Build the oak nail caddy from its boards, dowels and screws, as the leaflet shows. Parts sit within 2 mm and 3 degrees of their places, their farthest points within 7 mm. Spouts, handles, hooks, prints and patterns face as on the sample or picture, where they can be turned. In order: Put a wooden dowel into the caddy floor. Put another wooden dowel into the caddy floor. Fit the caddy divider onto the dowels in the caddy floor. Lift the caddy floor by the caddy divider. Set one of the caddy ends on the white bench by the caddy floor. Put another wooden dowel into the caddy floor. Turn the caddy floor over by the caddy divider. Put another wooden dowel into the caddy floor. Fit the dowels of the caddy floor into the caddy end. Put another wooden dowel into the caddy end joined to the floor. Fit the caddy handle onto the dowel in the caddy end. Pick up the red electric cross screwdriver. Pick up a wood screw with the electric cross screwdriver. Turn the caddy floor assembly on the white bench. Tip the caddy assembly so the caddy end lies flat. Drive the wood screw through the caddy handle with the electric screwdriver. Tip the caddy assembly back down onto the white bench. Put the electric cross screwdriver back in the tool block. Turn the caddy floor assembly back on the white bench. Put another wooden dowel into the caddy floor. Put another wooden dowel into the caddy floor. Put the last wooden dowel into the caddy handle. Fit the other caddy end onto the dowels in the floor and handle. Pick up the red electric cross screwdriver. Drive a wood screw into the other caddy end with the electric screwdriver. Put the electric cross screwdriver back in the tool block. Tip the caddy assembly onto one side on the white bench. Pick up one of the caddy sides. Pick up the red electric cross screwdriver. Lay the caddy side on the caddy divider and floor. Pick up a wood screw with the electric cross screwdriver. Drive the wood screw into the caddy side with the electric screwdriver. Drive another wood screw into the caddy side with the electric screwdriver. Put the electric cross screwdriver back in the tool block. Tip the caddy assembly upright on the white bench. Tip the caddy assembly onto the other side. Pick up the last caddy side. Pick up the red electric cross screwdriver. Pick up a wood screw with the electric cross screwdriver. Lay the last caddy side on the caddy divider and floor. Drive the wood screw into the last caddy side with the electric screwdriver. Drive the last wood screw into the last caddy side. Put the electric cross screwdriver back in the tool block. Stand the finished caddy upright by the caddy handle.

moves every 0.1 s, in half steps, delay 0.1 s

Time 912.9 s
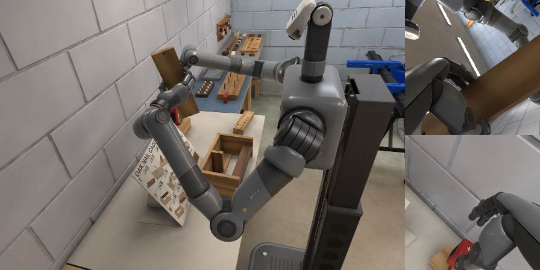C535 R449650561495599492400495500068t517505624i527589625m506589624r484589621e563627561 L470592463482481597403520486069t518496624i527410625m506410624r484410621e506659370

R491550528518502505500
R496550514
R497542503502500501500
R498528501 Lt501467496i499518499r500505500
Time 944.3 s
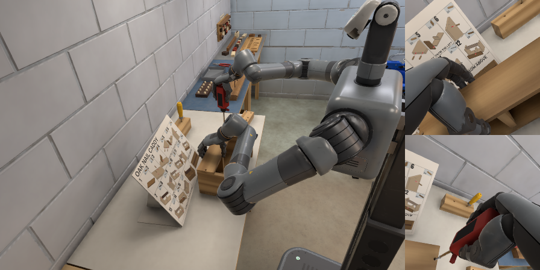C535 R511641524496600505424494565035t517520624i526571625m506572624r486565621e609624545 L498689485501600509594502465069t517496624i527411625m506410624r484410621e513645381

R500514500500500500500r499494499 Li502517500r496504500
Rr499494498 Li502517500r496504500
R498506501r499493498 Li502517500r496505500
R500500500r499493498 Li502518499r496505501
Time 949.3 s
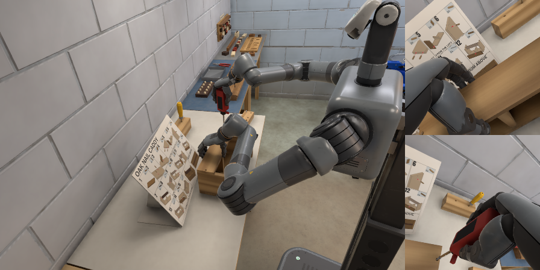C535 R511644523495600505424493564035t516520624i526571625m506572624r486566621e610625545 L498689485501600509594502466069t517496624i527411625m506410624r484410621e514645381

Rt509552474r499494498 Li503518499m499510499r495505500
Rr499494499 Li503518499m499510499r495505500
Rr499495499 Li503518500r495505500
Rr499495499 Li503517500r495505501
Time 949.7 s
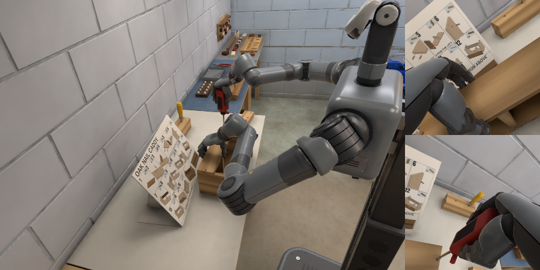C535 R511644523495600505424493564035t517520624i526571625m506572624r486565621e610625545 L498689485501600509594502465069t517496624i527411625m506410624r484410621e514645381

Rr499494498 Li503517500r495505501
Rr499494498 Li503518499m499510499r495505500
Rr499494498 Li503518499m499510499r495504500
Rr499495499 Li503518500r495504500
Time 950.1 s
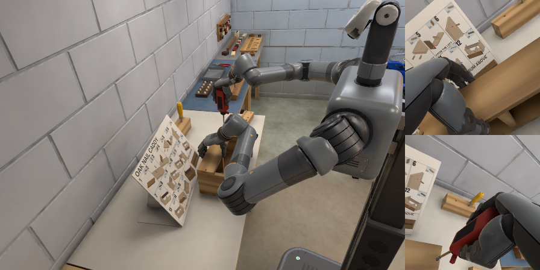C535 R511644523495600505424493564035t517520624i526571625m506571624r486565621e610625545 L498689485501600509594502466069t517496624i527411625m506410624r484410621e514645381

Rr499495499 Li503517500r495504500
Rr499495499 Lt503467497i503518500r495504500
Rr499494499 Li503518500r495504500
Rr499494498 Li503518499m499510499r495505500
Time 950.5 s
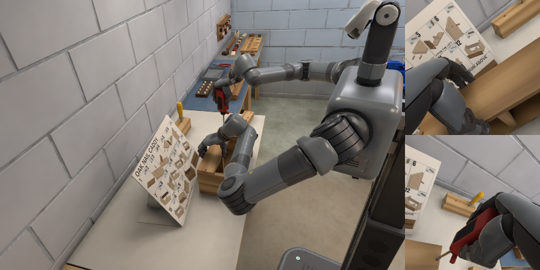C535 R511644523495600505424493564035t517520624i526571625m506572624r486565621e610625545 L498689485501600509594502466069t517496624i527410625m506410624r484410621e514645381

Rr499494498 Li503518499m499510499r495505500
Rr499494498 Li503518499m499510499r495505500
Rr499495499 Lt502467496i503517500m499510499r495504500
Rr499495499 Li503517500m499510499r495504500
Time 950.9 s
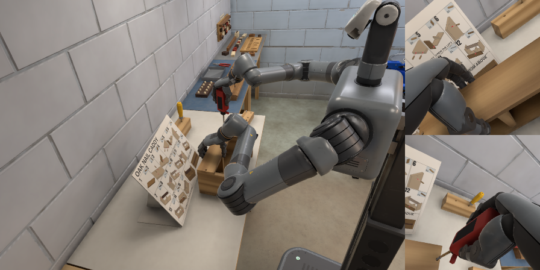C535 R511644523495600505424493564035t517520624i526571625m506571624r486565621e610625545 L498689485501600509594502465069t517496624i527411625m506410624r484410621e514645381

Rr499495499 Li503517500m499510499r495504500
Rr499494498 Li503518499m499510499r495505500
Rr499494498 Li503518499m499510499r495505500
Rr499494498 Li503518499m499510499r495505500
